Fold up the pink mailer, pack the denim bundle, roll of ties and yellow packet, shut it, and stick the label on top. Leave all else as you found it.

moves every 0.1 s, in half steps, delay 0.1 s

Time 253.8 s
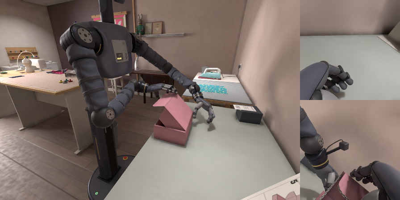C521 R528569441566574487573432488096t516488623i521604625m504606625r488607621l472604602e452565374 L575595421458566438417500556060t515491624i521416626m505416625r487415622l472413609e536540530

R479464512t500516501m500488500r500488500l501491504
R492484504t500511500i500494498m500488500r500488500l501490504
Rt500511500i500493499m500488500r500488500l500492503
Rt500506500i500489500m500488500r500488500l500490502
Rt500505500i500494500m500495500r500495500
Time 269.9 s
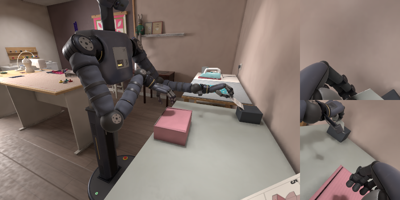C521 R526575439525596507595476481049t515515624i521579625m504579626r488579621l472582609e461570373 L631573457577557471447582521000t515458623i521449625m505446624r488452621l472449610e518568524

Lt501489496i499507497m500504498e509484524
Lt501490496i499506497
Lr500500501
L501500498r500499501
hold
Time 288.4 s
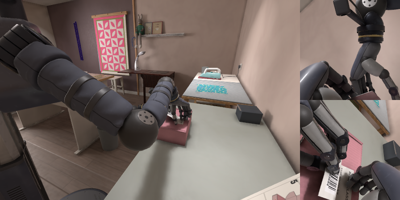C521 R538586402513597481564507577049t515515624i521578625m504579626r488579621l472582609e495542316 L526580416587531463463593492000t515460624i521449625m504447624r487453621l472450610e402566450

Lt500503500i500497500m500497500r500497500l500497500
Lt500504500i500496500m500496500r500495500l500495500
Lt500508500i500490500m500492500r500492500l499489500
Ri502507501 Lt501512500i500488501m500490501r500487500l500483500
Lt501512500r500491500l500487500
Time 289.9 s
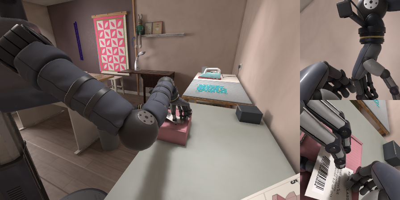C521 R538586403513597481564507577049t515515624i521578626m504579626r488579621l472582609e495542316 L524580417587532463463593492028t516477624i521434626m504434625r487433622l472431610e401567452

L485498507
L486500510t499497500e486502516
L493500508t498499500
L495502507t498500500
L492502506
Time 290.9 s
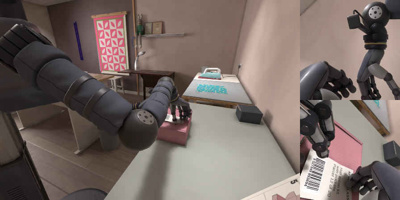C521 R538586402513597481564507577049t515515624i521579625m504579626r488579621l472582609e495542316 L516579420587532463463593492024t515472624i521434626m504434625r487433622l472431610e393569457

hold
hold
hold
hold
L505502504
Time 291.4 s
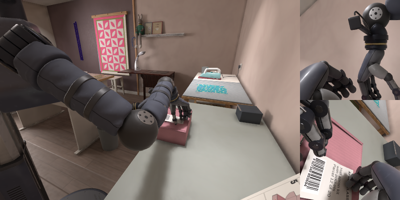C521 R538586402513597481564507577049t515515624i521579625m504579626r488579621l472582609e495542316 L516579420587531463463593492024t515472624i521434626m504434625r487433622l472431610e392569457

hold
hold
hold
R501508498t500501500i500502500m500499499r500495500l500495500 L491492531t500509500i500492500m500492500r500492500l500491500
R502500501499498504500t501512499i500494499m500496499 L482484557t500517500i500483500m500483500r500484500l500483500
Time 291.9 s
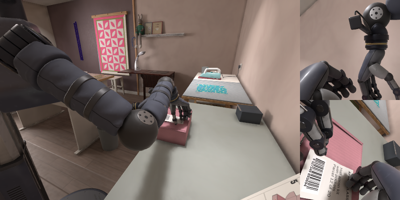C521 R538586402513597481564507577050t515515624i521579626m504579626r488579621l472582609e495542316 L516578420587531463463593492025t515473624i521433626m504433625r487433622l472431610e392569457

R511496512507492509500t502527495i500485498m500493499 L491482563t500521500i500479500m500479500r500479500l499480499
R520492522516486514500t504539487i499477495m500489497r500499500 L505484546l500487498
R525490526523484519500t503531487i499481495m500488497 L513486536
R524492523524484517500t498479505i500509502m500503501 L515486537l501498499
R514500513516490510500i501515504m500507503 L518482553l500499500
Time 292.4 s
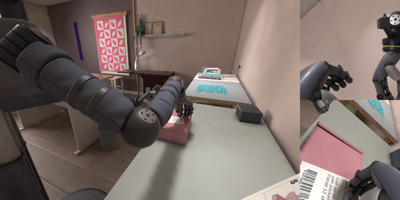C521 R542585407503600493555504583000t518551614i520560622m504566622r488575622l472577609e496541316 L516574434587532463463593492069t515495624i521411626m504411625r487411622l472409608e390566466

R506506506 L523476569
R499514502502500501500 L524472576
R498518499 L525472574
R499518497 L526474572
R501516498 L527474575
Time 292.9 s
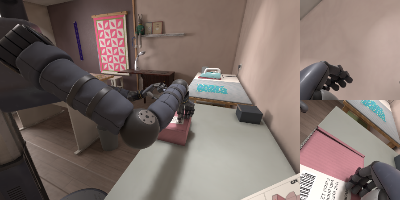C521 R543587409501600499552501585039t515520624i521574625m504574625r488575622l472577609e495542317 L522567452587531463463593492070t515496624i521411626m504411625r487410622l472409608e395557474

L527474575
L526476571
R498506499m500502500 L518486544
R496496501t501500500
R483490505i500501500m500502501
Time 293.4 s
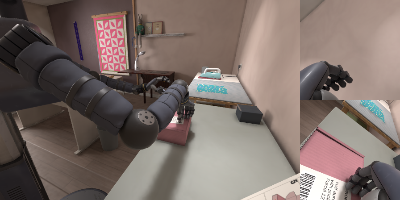C521 R543587409501600499553500585040t515519624i521574625m504574625r488575622l472577609e495542317 L527562468587532462463593492070t515496624i521411626m504411625r487410622l472409608e403546479

R469486510
R461494514m500499500
R463506515
R475516510
R490520505 L502500501
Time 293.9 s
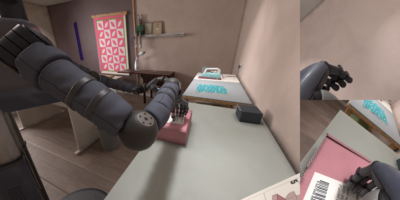C521 R535586412501600499552501585040t515519624i521575625m504575625r488575622l472577609e495543317 L527562467587532463463593492070t515496624i521411626m504411625r487410622l472409608e403546479

R497516501
R498516499
hold
R498514499m500502501
R498506499i500501501
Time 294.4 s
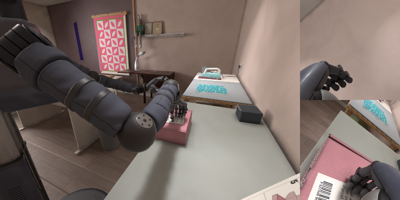C521 R534587412501600500553500585039t515519624i521574625m504573625r488575622l472577609e494544317 L527561467587532463463593492070t515496624i521411626m504411625r487410622l472409608e403546479

R494496500
R481490506m500502501
R470486513
R463494515m500499500
R464506513
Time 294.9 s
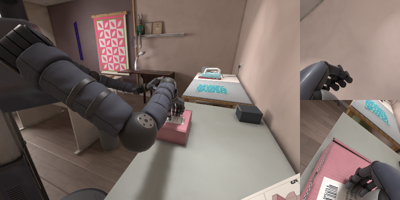C521 R530586414501600499552501585041t515519624i521575626m504575626r488575622l472577609e494545317 L527562468587532463463593492070t515496624i521411626m504411625r487410622l472409608e403546479

R476516509
R490518505
R497516501
R498518499m500501500
Ri500501500
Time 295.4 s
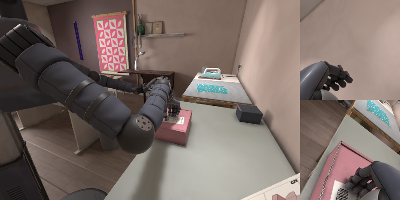C521 R526588416501600500553499585039t515519624i521574626m504573625r488575622l472577609e493547318 L527561467587532463463593492070t515496624i521411626m504411625r487410622l472409608e403546479

hold
hold
R497492497t500491500i501511499m500511500r500508500l500507500
R493468489t500482500i501520499m501519500r500515500l501512500
R487448464t500485500m500517500e509466461
R475446432t500493500i500506500m500507500
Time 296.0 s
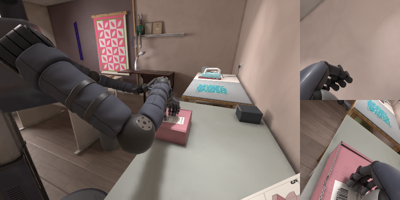C521 R525585415501600499552501585058t515511624i521584625m504584625r488583622l472584609e493546317 L527562468587532463463593492070t515496624i521411626m504411625r487410622l472409608e403546479

R463452411i500499501m500499500l500501500
R461456406t500501500
R461458406l500501500
R463458407i500499500l499502500
R463458405
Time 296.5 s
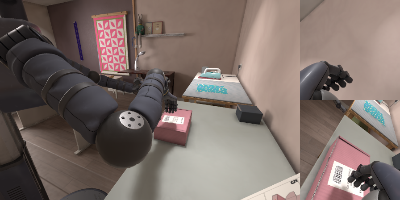C521 R516571391501600499553500585070t515504624i521590625m504589625r488590622l473590609e489526288 L527562467587532463463593492070t515496624i521411626m504411625r487410622l472409608e403546479

R465460412l500501500
R475474445
hold
R500500500
hold
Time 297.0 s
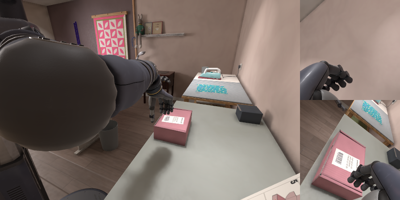C521 R509564376501600499552500585070t515504624i521589625m504589625r488590622l473591608e483506277 L527561467587531463463593492070t515496624i521411626m504411625r487410622l472409608e403546479

hold
hold
hold
hold
hold
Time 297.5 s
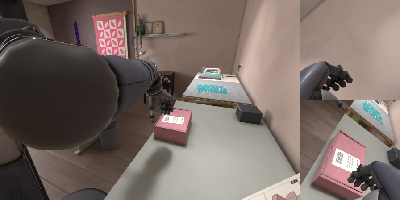C521 R510565376500600499552501585070t515504624i521589625m504589625r488590622l473592608e483507277 L527562467587532463463593492070t515496624i521411626m504411625r487410622l472409608e403546479

hold
R500500500
hold
hold
hold
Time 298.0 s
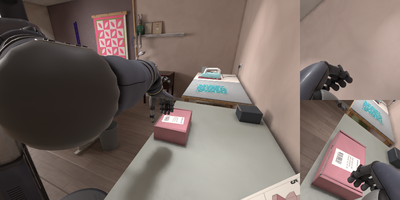C521 R510565376500600499552501585070t515504624i521589625m504589625r488590622l473592608e483507277 L527562468587532463463593492070t515496624i521411626m504411625r487410622l472409608e403546479

hold
hold
hold
hold
hold
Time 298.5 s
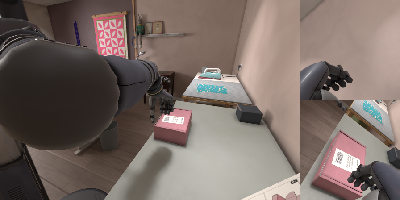C521 R510565376500600499552501585070t515504624i521589625m504589625r488590622l473592608e483507277 L527562468587532463463593492070t515496624i521411626m504411625r487410622l472409608e403546479

done
